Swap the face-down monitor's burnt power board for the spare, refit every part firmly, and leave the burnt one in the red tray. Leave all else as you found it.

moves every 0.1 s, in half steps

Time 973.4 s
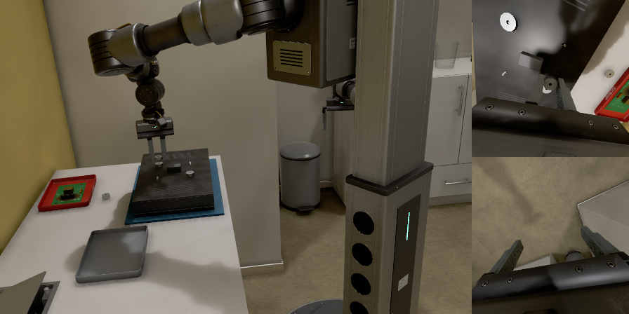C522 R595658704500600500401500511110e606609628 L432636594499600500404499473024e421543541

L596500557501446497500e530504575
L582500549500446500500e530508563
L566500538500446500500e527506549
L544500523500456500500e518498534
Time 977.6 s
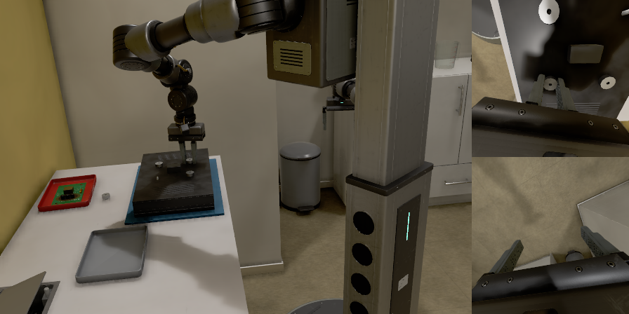C522 R595658704500600500401500511110e606608628 L453645604500600500403500524023e429543558

L500500500500622500500
L500500500500622500500e504472519
L500500500501622502500
L500500500501622502500
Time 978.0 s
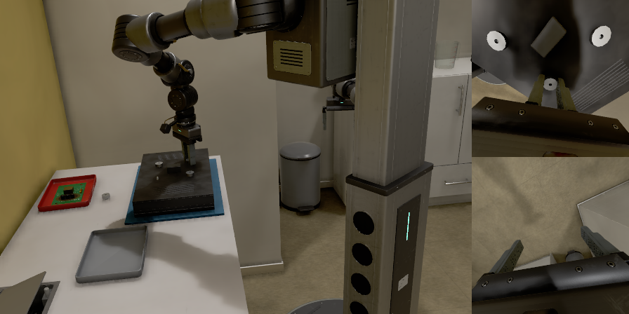C522 R595658704500600500401500511110e606608628 L453645604500600500451500587023e430538561

L500500500500622500500
L500500500500622500500e503490510
L500500500500622500500e501502502
L500500500500622500500e499506498
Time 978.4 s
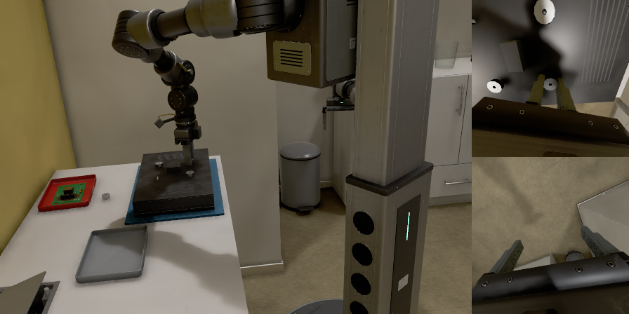C522 R595658704500600500401500511110e606609628 L453645604500600500530500596023e431536563

L500500500500622500500e501500502
L500502500500622500500e501500502
L500502500500622500500e502496503
L500502500500620500500e500502500
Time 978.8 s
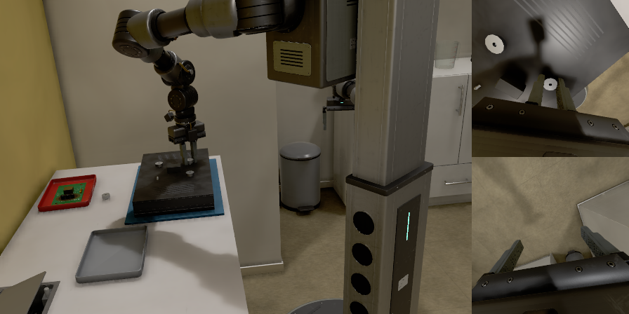C522 R595658704500600500401500511110e606609628 L453645604500600500590500544023e431535563

L500502500500622500500e500500500
L500502500500622500500e500508496
L500502500500624500500
L500502500500622500500e501498502
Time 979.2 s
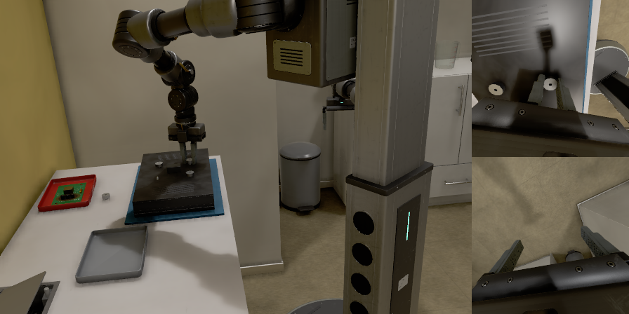C522 R595658704500600500401500511110e606608628 L453645604500600500594500465023e431535563

L500502500500622500500e499502498
L500502500500620500500e498504497
L500502500500622500500e499502498
L500502500500622500500
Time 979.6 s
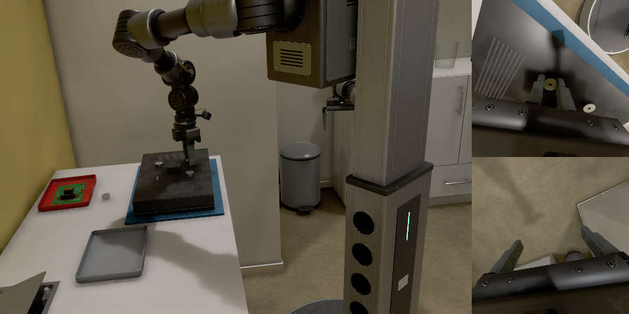C522 R595658704500600500401500511110e606609628 L453645604500600500539500408023e431535564

L500502500500614500500
L500502500500576500500
L500502500500536500500
hold
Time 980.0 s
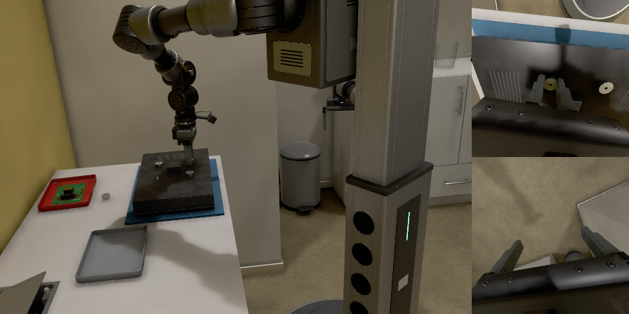C522 R595658704500600500401500511110e606609628 L453645604500600500495500400023e431533565

hold
hold
L500502500500476500509
L500502500500450500500
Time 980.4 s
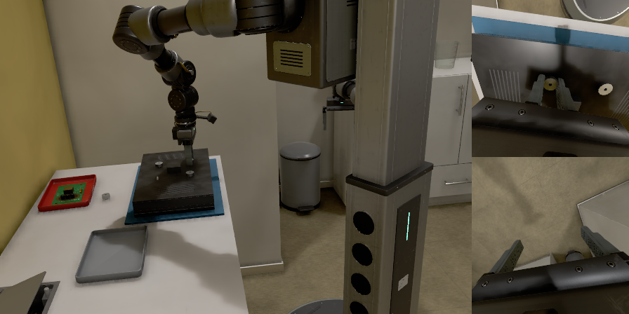C522 R595658704500600500401500511110e606609628 L453645604500600500503500400023e431533565

L500502500500418500500
L500500500500396500500
L499500498500380500500
L500498500500378500500
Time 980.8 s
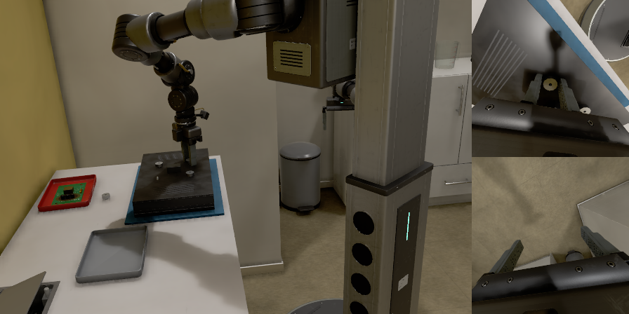C522 R595658704500600500401500511110e606609628 L453645604500600500566500425032e430538562

L500500500500378500500
L500500500500378500500
L500500500500380500500
L500500500500380500500
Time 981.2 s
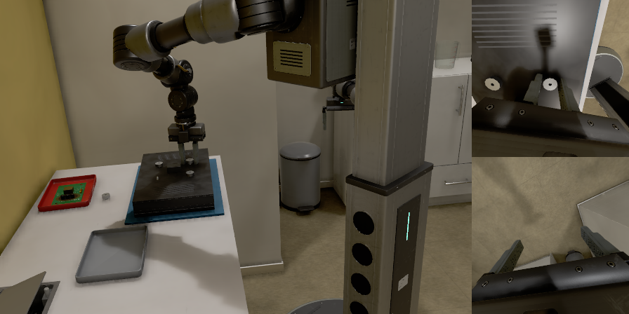C522 R595658704500600500401500511110e606609628 L453645604500600500600500496032e430544558

L500500500500378500500
L499500498500378500500
L500500500500380500500
L500500500500380500500
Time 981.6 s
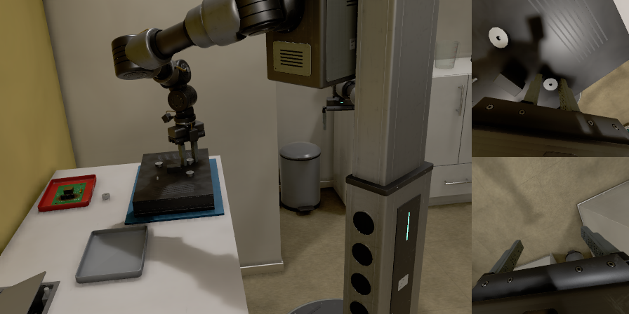C522 R595658704500600500401500511110e606609628 L453645604501600500571500570032e430549555

L500500500500380500500
L500500500498380501500e502508496
L500500500498378501500e503502501
L503500501500378500500e501500502
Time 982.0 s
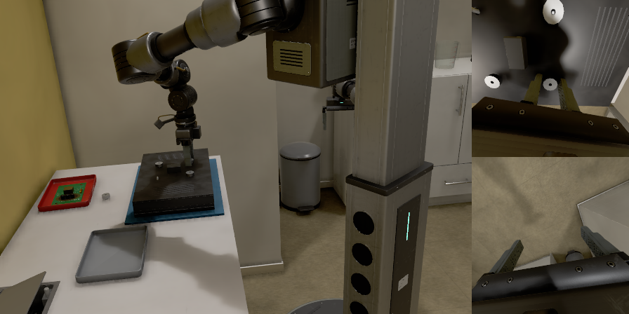C522 R595658704500600500401500511110e606609628 L453645604500600500499500600032e430552554

L502500499500378500500e500500500
L500500500500378500500e500500500
L500498500500380500500e499494503
L500500500500378500500
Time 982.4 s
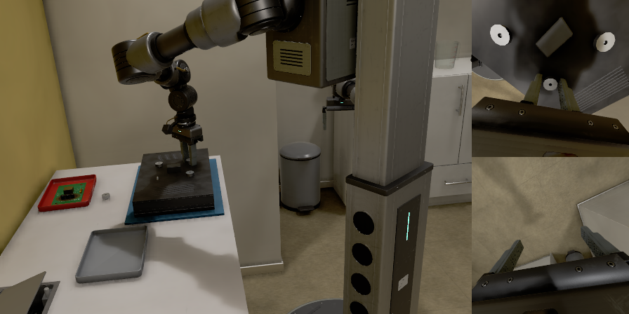C522 R595658704500600500401500511110e606609628 L453645604500600500427500568032e430552554

L500498500500378500500e499496503
L499500498500378500500
L500500500500380500500e499494503
L502500499500378500500
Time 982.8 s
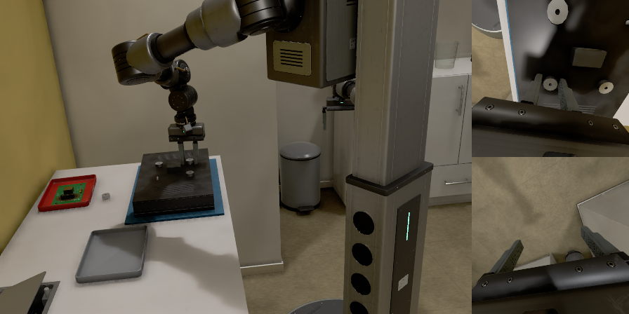C522 R595658704500600500401500511110e606609628 L453645604500600500400500494032e430552553

L500498500500378500500e499496503
L500500500500386500500e500498500
L497500499500424500500
L500500500500466500500
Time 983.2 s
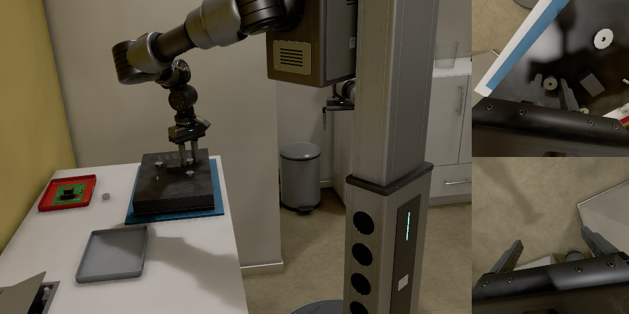C522 R595658704500600500401500511110e606608628 L453645604500600500423500436032e430552554

L502500499500492500500
hold
hold
hold
L500500500500524500488
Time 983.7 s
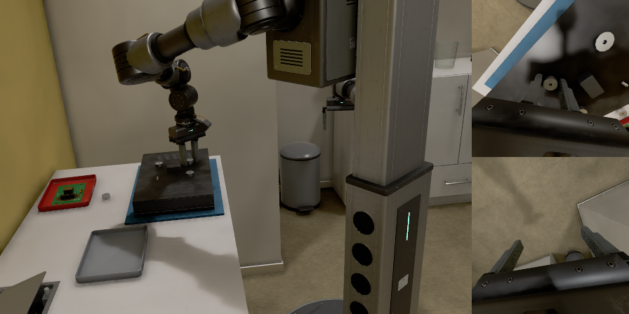C522 R595658704500600500401500511110e606608628 L453645604500600500424500435032e430552554

L499500498500550500500
L500500500500582500500
L500500500500606500500e495474512
L500500500500622500500
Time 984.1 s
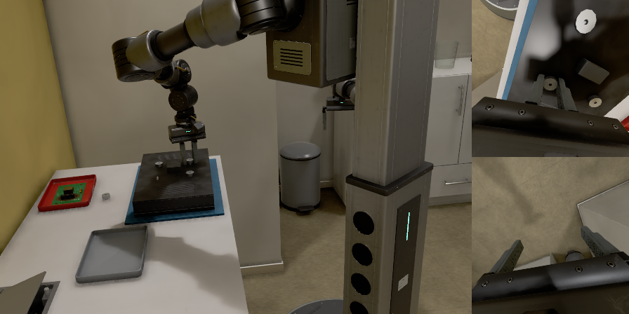C522 R595658704500600500401500511110e606608628 L453645604500600500403500478024e430550555

L500500500500624500500
L500500500500626500500
L500500500500626500500e500472516
L500500500498626501500
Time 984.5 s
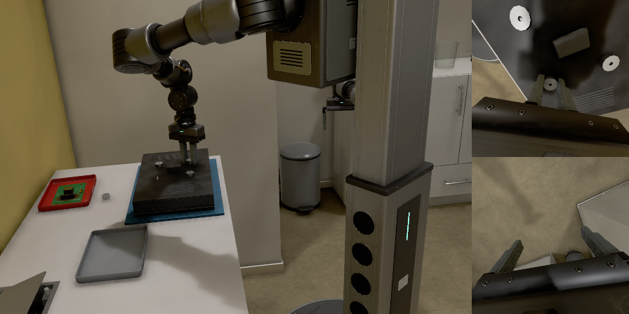C522 R595658704500600500401500511110e606609628 L453645604500600501418500557024e429544557

L500500500498626501500
L500500500500624500500e503468521
L500498500500626500500
L500498500500626500500
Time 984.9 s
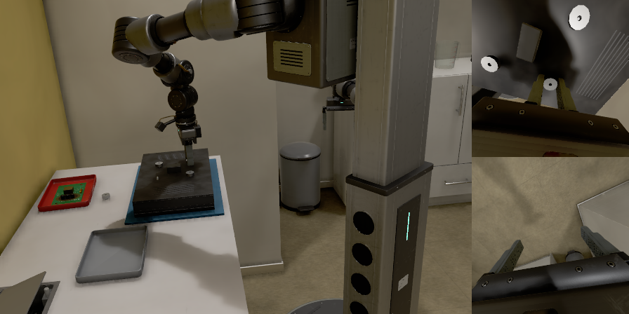C522 R595658704500600500401500511110e606609628 L453645604500600500488500599024e430538561

L500498500500624500500
L500498500500624500500e504486511
L500498500500626500500e501498502
L500498500500626500500
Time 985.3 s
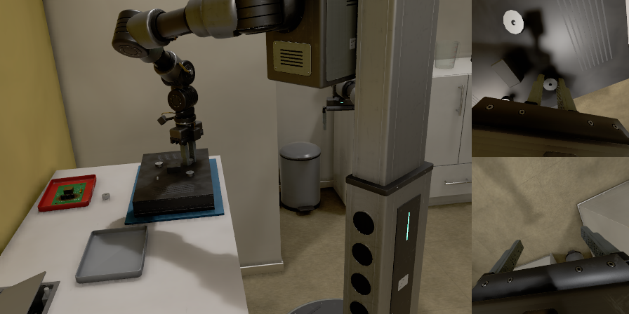C522 R595658704500600500401500511110e606609628 L453645604500600500565500576024e431535563

L500498500500626500500e500500500
L500498500500626500500e499500498
L500498500500624500500e498502497
L500498500500626500500e500500500
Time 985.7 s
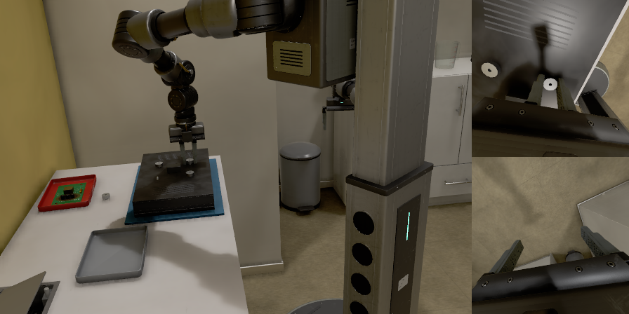C522 R595658704500600500401500511110e606609628 L453645604500600500600500503024e431536563

L500498500500626500500e499498498
L499498498500624500500e499500498
L499498498500624500500
L499498498500626500500e499498498
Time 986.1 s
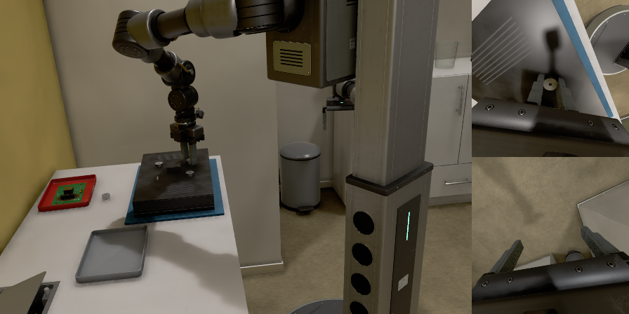C522 R595658704500600500401500511110e606609628 L453645604500600500569500428024e431535564

L500498500500618500500
L500498500500578500500
L500498500500536500500
hold
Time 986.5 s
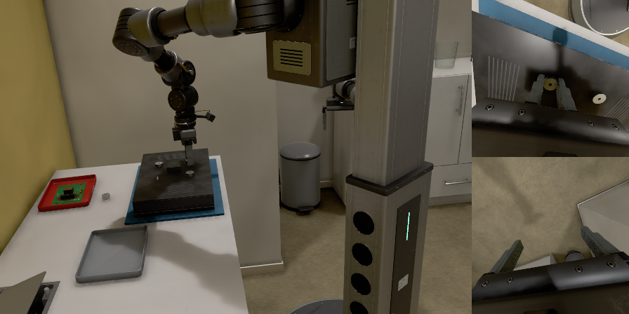C522 R595658704500600500401500511110e606608628 L453645604500600500520500402024e431534564

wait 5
L500496500
hold
hold
L500496500500478500510
L500496500500452500508
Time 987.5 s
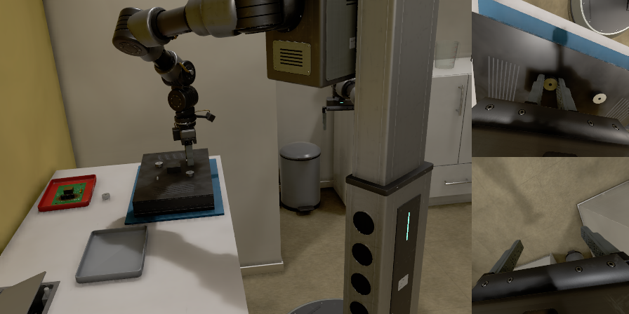C522 R595658704500600500401500511110e606608628 L453645604500600500523500403024e431534564

L500496500500420500500
L499500498500400500500
L499502498500388500500
L500502500500384500500
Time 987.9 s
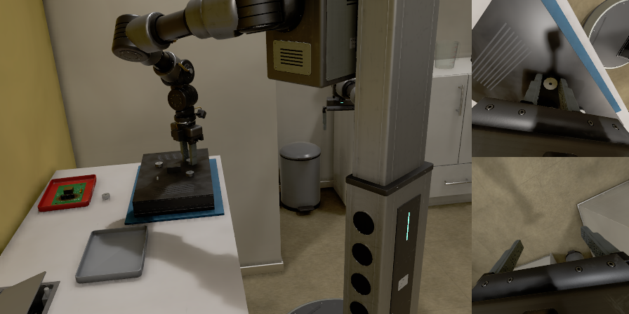C522 R595658704500600500401500511110e606608628 L452645604500600500575500434032e430539561

L500500500500384500500
L502500499500384500500
L502500499500384500500
L500500500500384500500
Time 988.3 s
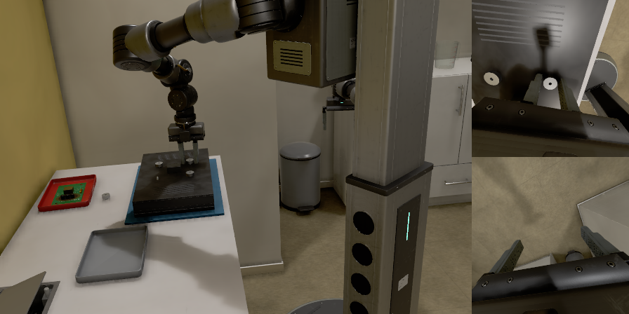C522 R595658704500600500401500511110e606608628 L453645604500600500600500506032e429544558

L500500500500386500500
L500500500500386500500
L500500500500386500500
L499500498498384501500e503520494
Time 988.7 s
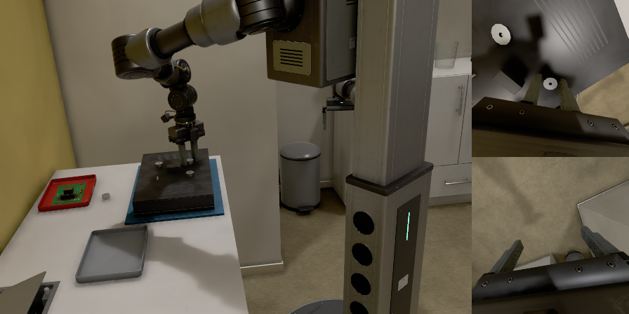C522 R595658704500600500401500511110e606608628 L453645604500600500568499573032e430549555

L500500500498384501500
L500500500500384500500e501506497
L500500500500384500500
L500500500500384500500e499494503
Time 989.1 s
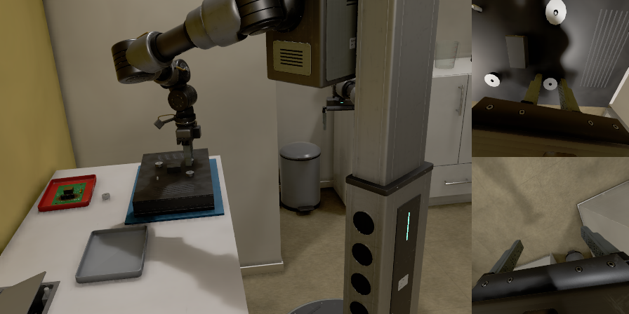C522 R595658704500600500401500511110e606609628 L452645604500600500497500600032e430552554

L502500499500384500500
L500498500500384500500e499500498
L500500500500386500500e500500500
L500500500500386500500
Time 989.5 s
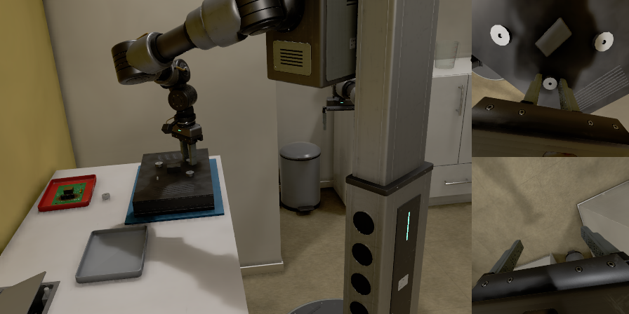C522 R595658704500600500401500511110e606609628 L452645604500600500428500569032e430552554

L502500499500384500500e500496504
L502500499500382500500
L500500500500384500500e499490505
L500500500500384500500
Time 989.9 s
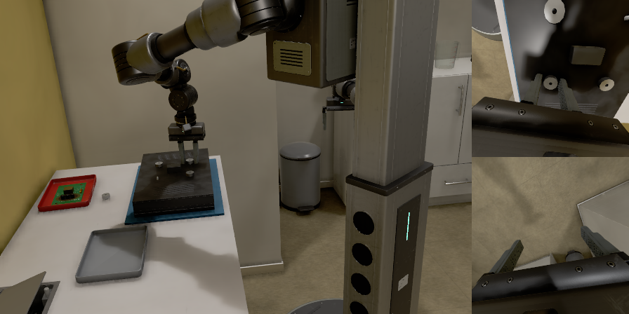C522 R595658704500600500401500511110e606609628 L453645604500600500400500499032e430552554

L498498501500384500500e501504497
L500500500500392500500
L499500498500426500500
hold
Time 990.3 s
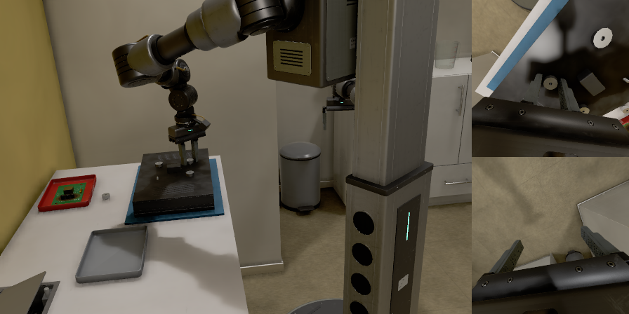C522 R595658704500600500401500511110e606609628 L453645604500600500423500436032e431554553

hold
hold
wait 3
L500502500
hold
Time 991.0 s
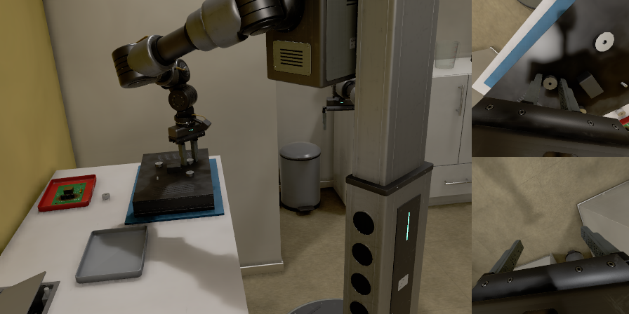C522 R595658704500600500401500511110e606609628 L452645604500600500425500434032e431554553

hold
hold
L502500499500522500488
L502500499500548500500
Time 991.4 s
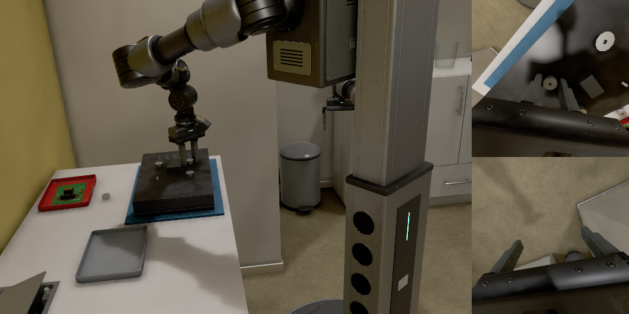C522 R595658704500600500401500511110e606609628 L453645604500600500422500437032e431554553

L500500500500582500500
L500500500500606500500e494474510
L500500500500622500500
L500500500500624500500
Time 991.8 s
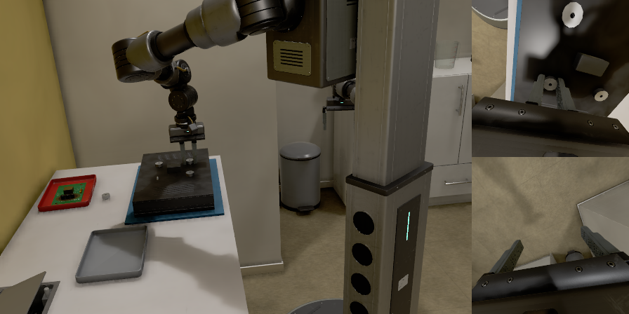C522 R595658704500600500401500511110e606609628 L453645604500600500400500497023e430550555

L500500500500624500500
L500500500500626500500e498470517
L500500500500626500500
L500500500500624500500
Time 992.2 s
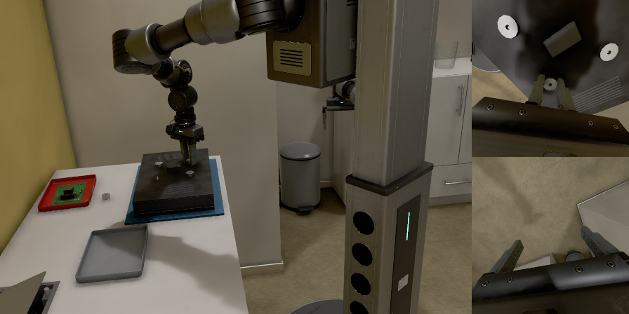C522 R595658704500600500401500511110e606609628 L453645604500600500430500572023e429545557

L500500500500626500500
L500500500500626500500e504468523
L502500499498626501500
L502500499500624500500
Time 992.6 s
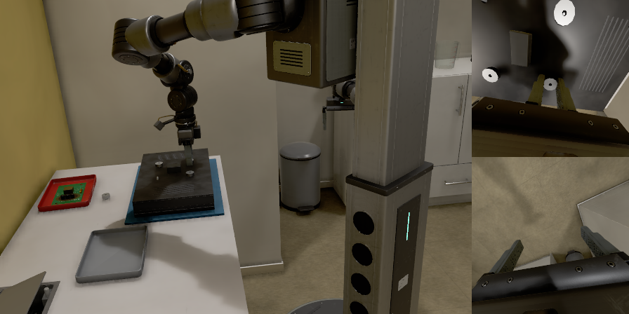C522 R595658704500600500401500511110e606609628 L452645604500600500507500600023e430539561

L502500499500624500500
L502500499500624500500e503484510
L502500499500626500500
L502500499500626500500e501498502
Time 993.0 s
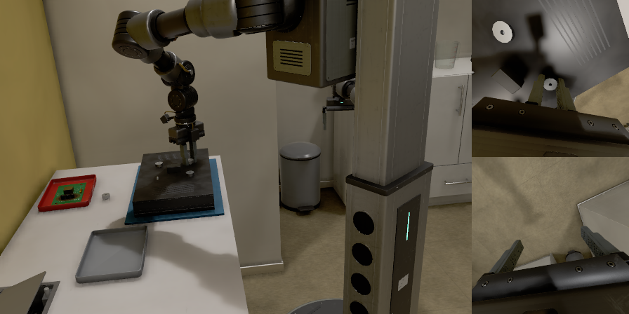C522 R595658704500600500401500511110e606608628 L453645604500600500578500562023e431535563

L502500499500626500500e500500500
L499500498500626500500e498504497
L499500498500624500500e499502498
L499500498500624500500e499500498
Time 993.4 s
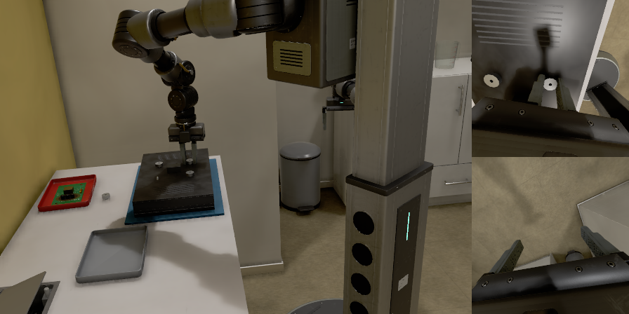C522 R595658704500600500401500511110e606609628 L453645604500600500599500484023e431536564

L499500498500626500500e500502500
L499500498500626500500e500500500
L499500498500626500500e499502498
L499500498500618500500
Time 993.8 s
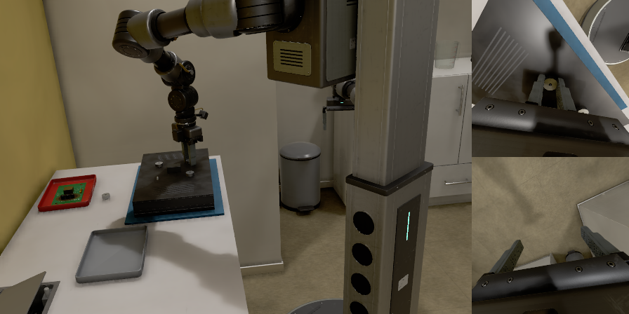C522 R595658704500600500401500511110e606609628 L453645604500600500554500416023e431536563

L499500498500578500500
L499500498500534500500
hold
hold
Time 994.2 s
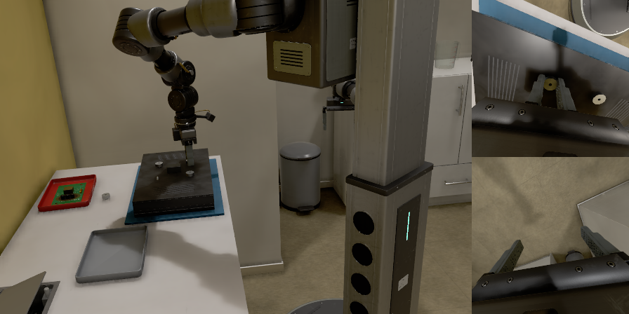C522 R595658704500600500401500511110e606609628 L453645604500600500522500402023e431534564

L499500498500478500509
L499500498500452500500
L499500498500416500500
L501500502500392500500
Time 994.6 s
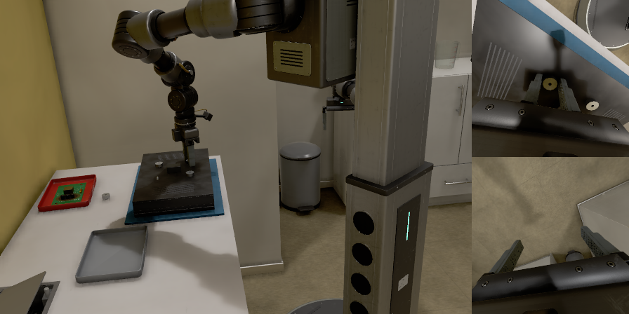C522 R595658704500600500401500511110e606609628 L453645604500600500548500412032e430536563

L501500502500378500500
L501500502500376500500
L500500500500376500500
L500500500500376500500
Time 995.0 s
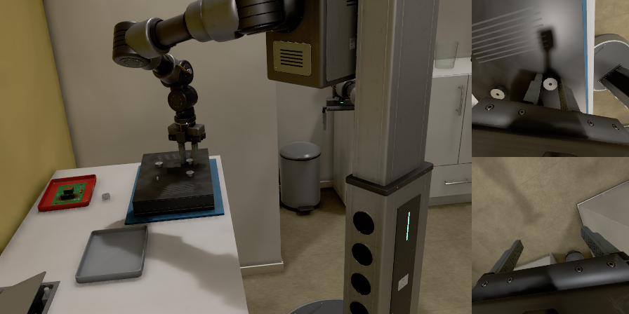C522 R595658704500600500401500511110e606609628 L453645604500600500597500476032e430542559

L500500500500376500500
L500500500500376500500
L500500500498374501500
L500500500498374501500e504522491
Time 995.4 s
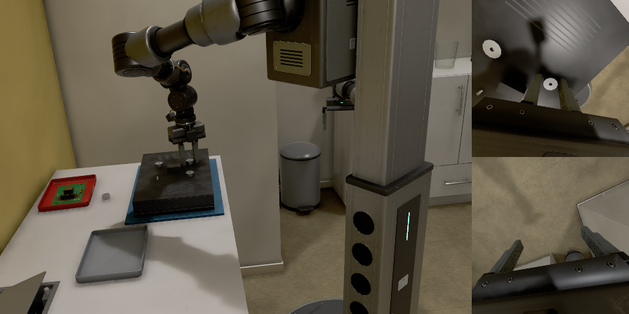C522 R595658704500600500401500511110e606609628 L453645604500600500583500556032e430548556

L500500500500376500500
L500500500501376502500
L501500497500374500500e501512495
L500500500500374500500
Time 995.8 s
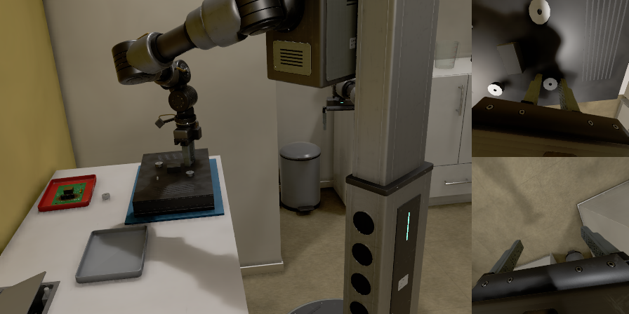C522 R595658704500600500401500511110e606609628 L453645604500600500515500599032e430552554

L500500500500374500500e500496504
L500500500500376500500
L500498500500376500500e500494504
L501500497500374500500e501500502
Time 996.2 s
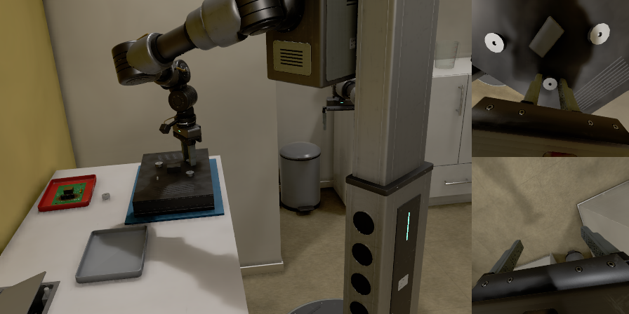C522 R595658704500600500401500511110e606609628 L453645604500600500436500577032e430552553

L500500500500376500500e501500502
L500500500500376500500e501502502
L500500500500374500500e500502500
L500500500500374500500e499496503
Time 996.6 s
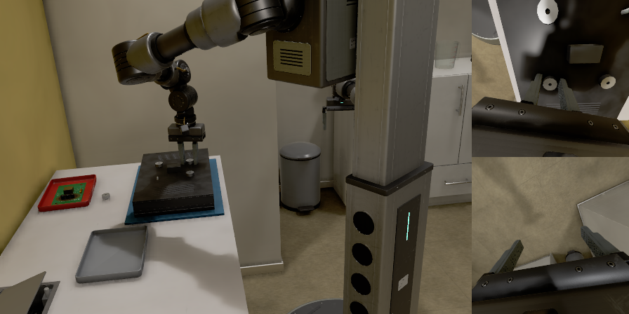C522 R595658704500600500401500511110e606609628 L452645604500600500400500505032e430552554

L500500500500374500500
L500498500500382500500
L502500499500422500500
L500500500500466500500
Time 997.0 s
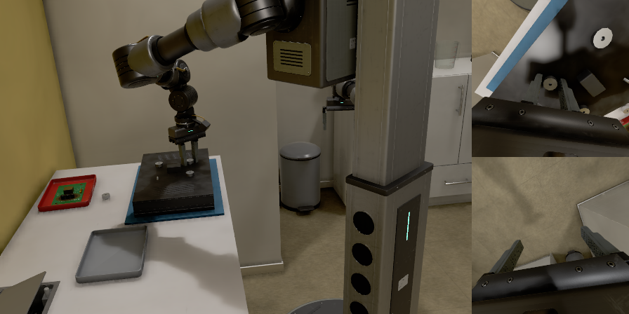C522 R595658704500600500401500511110e606609628 L453645604500600500423500436032e431554553

hold
L500500500
hold
L500500500500512500482
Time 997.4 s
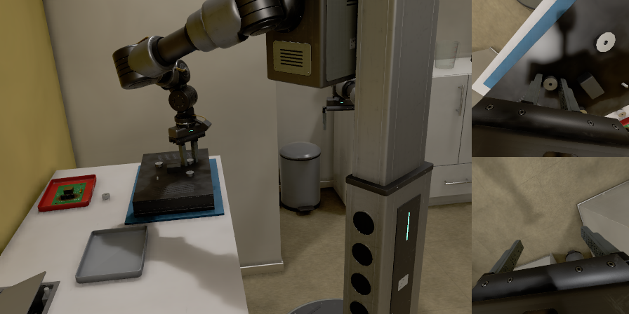C522 R595658704500600500401500511110e606609628 L453645604500600500425500434032e431555553

L500500500500534500500
L500500500500562500500e496482505
L500500500500592500500
L500500500500610500500
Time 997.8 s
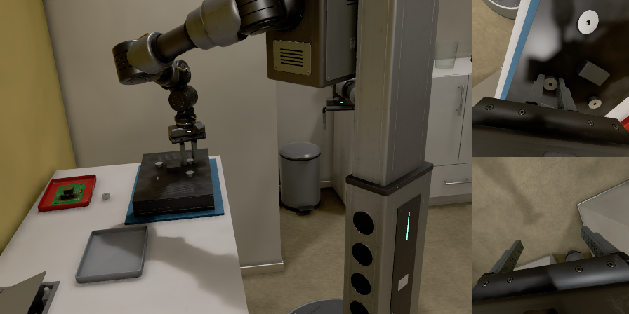C522 R595658704500600500401500511110e606608628 L453645604500600500403500475024e430552554

L500500500500618500500
L500500500500620500500e495472512
L500500500500620500500
L500500500500618500500
